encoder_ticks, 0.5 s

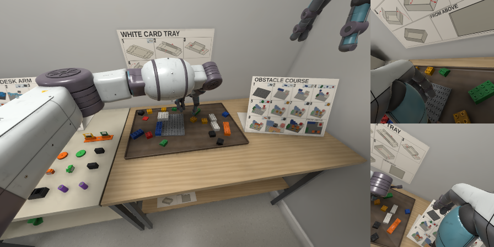R joints 134 63 -55 119 -94 106 -129, 601 -296 468, 0 0 -100, 100 0 0, 119, tips 21 -14 152, 30 130 154, 6 130 155. L joints 122 18 -92 87 58 -109 121, 823 5 99, 0 0 -100, -56 -83 0, 52, tips 21 -22 153, 30 -94 155, 5 -95 154. Torso joints 348. Base. Head 2 41. Camera 245 3 505, 75 2 -66, 3 -100 0
3575,2768,1425,3397,974,3252,581,119,21,-14,152,30,130,154,6,130,155,3434,2248,1001,3041,2708,813,3430,52,21,-22,153,30,-94,155,5,-95,154,348,0,0,2048,2069,2518

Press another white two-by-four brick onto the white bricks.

3575,2769,1426,3396,974,3252,581,119,21,-14,152,30,130,154,6,130,155,3502,2078,897,2859,2940,763,3715,52,21,-22,153,30,-94,154,5,-94,154,347,0,0,2048,2068,2517
